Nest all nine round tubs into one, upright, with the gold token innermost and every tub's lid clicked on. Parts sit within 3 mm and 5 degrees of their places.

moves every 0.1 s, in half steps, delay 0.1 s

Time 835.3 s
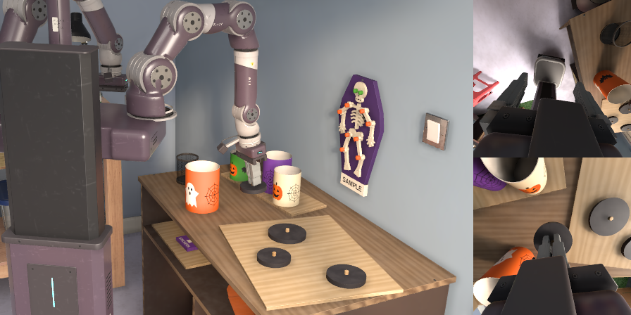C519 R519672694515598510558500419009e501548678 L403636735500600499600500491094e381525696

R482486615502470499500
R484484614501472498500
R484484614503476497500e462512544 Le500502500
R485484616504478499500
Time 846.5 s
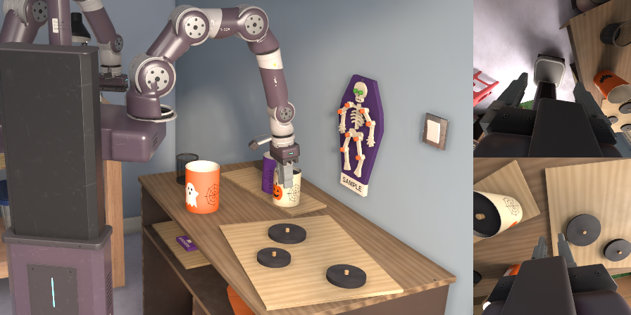C519 R542671679512599505536500407024e509549668 L403636735500600499600500491094e381525696

R484520384500532500500
R484518384498534501500
R482520383498534501500
R481522381500534500500
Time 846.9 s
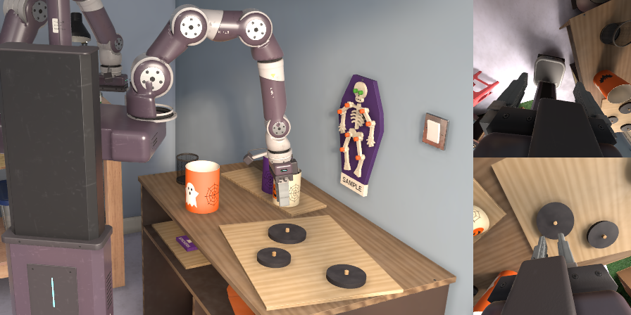C519 R538675655512599502514500401024e512551653 L403636735500600499600500491094e381525696

R481524381500536500500
R484528382500538500500
R486534390500534500500
R485538400500530500500
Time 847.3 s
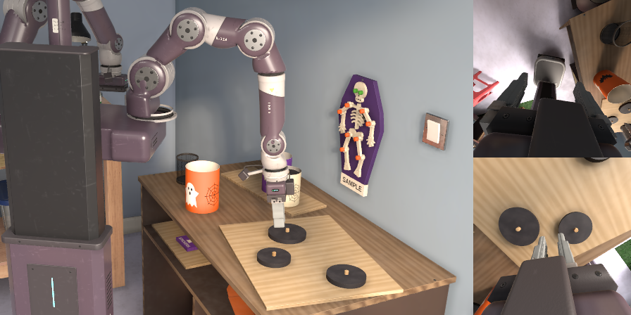C519 R535681632512599499487500401024e514554636 L403636735500600499600500491094e381525696

R491536430499522498500
R495530460499514498500
R497518482
hold
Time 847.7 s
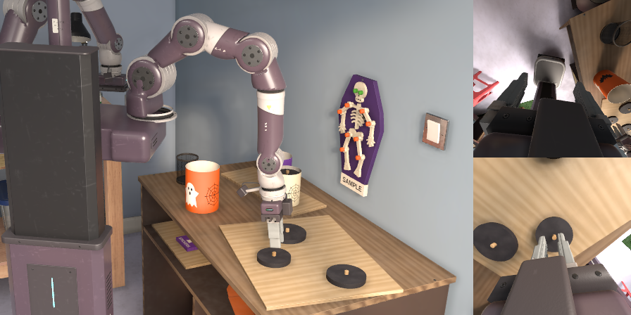C519 R533688620512599498474501403024e515562625 L403636735500600499600500491094e381525696

hold
hold
hold
hold
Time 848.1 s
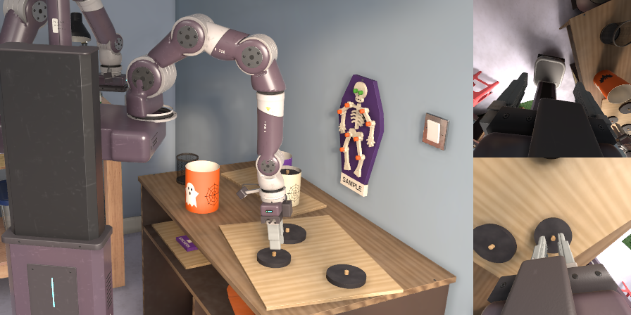C519 R533688619512599497474500403024e515563624 L403636735500600499600500491094e381525696

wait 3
R498498501
hold
hold
R498514501
R498526501
R498528501
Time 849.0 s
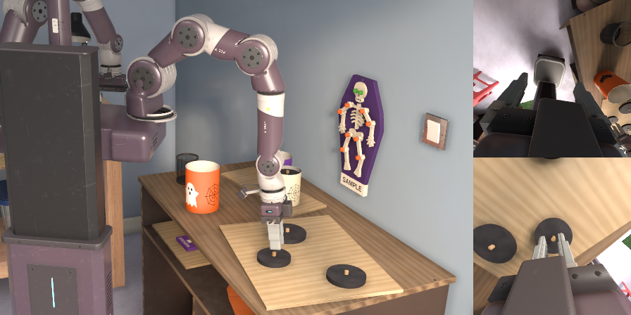C519 R533689620512599497474500403024e515564624 L403636735500600499600500491094e381525696

R498524501
R498514501
hold
hold
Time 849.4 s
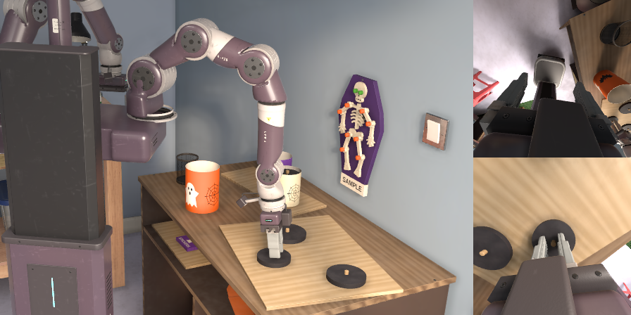C519 R533695620512599497474500403024e516569624 L403636735500600499600500491094e381525696

R498498499500500500476
hold
hold
hold
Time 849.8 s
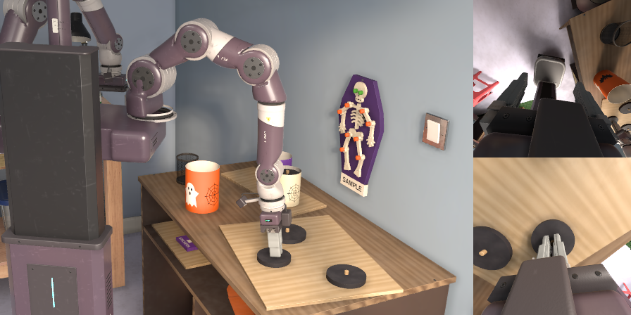C519 R533695620512599497474500403009e516569624 L403636735500600499600500491094e381525696

R500496500
R499482502
R500466508500496500500
R503452532500488500500
R508444560499480498500
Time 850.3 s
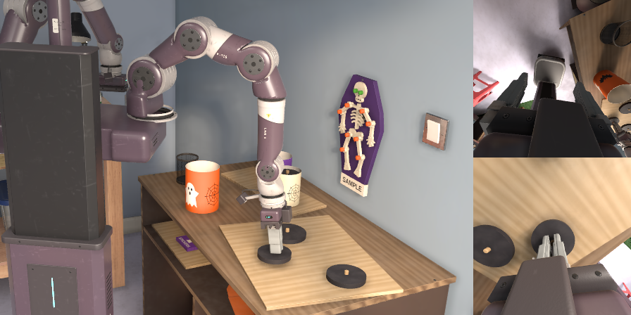C519 R534691621512599497475500403009e515566625 L403636735500600499600500491094e381525696

R513444584499474498500
R515450598499468498500
R517456605501466498500
R518462607501466498500
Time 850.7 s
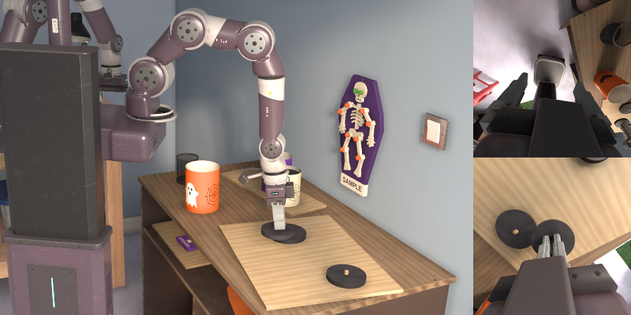C519 R536680636514599499493500400009e514555638 L403636735500600499600500491094e381525696

R518466607501468498500
R516468608501468496500
R514468610501468496500e476486569 Le501500502
R515468612501470498500e472490564 Le501500504
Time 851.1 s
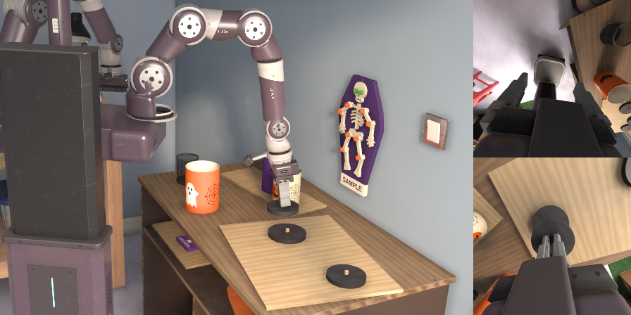C519 R541673658516599503516500401009e511550653 L403636735500600499600500491094e381525696

R515470612501472498500
R514470610503472497500
R516468610503472497500
R516468608503476497500
